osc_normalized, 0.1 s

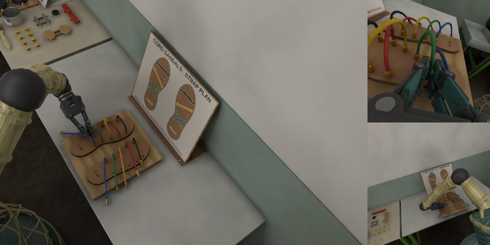R 603 48 67, 9 -87 -48, -100 -10 -1, 10. Base. Camera 456 -715 1206, 37 43 -82, 83 -55 8

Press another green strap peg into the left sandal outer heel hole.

[0.000, 0.000, 0.000, 0.000, 0.000, 0.000, 0.55, 0.000, 0.000, 0.000]
